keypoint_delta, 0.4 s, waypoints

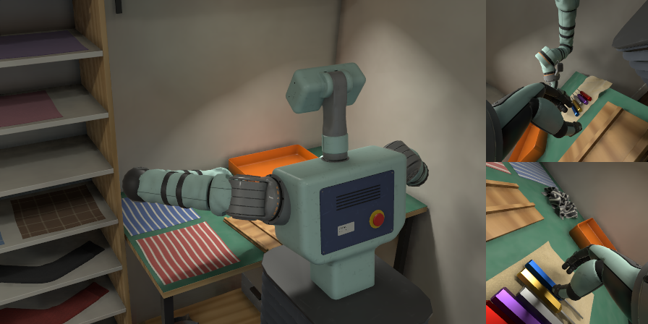R 224 971 1648, 1 100 -1, -61 1 79, 32, tips 12 17 104, 17 62 105, 3 62 105. L 91 906 1508, 33 93 17, -82 37 -43, 30, tips 13 -18 104, 18 -61 106, 4 -61 105. Base. Camera 1013, 1 44 90, 100 -2 0

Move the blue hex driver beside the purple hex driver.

R495522511493501505501500499t500500500i500500500m500500500 L500500500t500501500i500499500m500499499
